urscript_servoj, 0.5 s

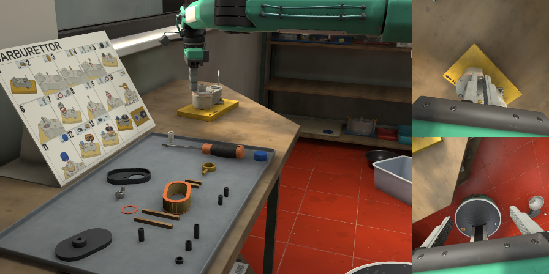R joints 102 37 -85 115 -76 97 -101, 487 -118 259, 0 0 -100, 0 -100 0, 110. L joints 90 19 -98 59 94 -82 84, 756 144 89, 0 0 -100, 70 -71 0, 13. Torso joints 569. Base. Camera -62 1171 404, 56 -75 -34, -80 -60 1
servoj([1.7865, 0.6436, -1.4900, 2.0036, -1.3266, 1.6875, -1.7595]) # right
rq_move(0) # right
servoj([1.5718, 0.3349, -1.7187, 1.0299, 1.6455, -1.4391, 1.4676]) # left
rq_move(226) # left
set_torso([0.569])
set_base([0.000, 0.000, 0.0000])

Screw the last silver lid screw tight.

servoj([1.7871, 0.6435, -1.4897, 2.0044, -1.3263, 1.6876, -1.7586]) # right
servoj([1.5732, 0.3383, -1.7202, 1.0390, 1.6410, -1.4372, 1.4739]) # left
rq_move(255) # left
